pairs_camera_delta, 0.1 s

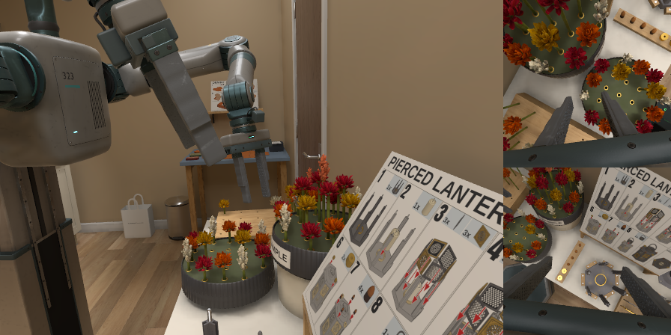R -68 -30 399, 40 85 34, 37 19 -91, 128. L 13 73 801, 19 98 6, -79 18 -58, 53. Base. Camera 475, -5 -97 -23

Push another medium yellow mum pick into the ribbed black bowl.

R: position x=+0 y=+0 z=+0 rotation rx=+0.0 ry=+0.0 rz=+0.0 | L: position x=+29 y=-24 z=+61 rotation rx=+0.2 ry=-0.6 rz=+0.4 | base forward=+0 left=+0 turn_left=+0.0
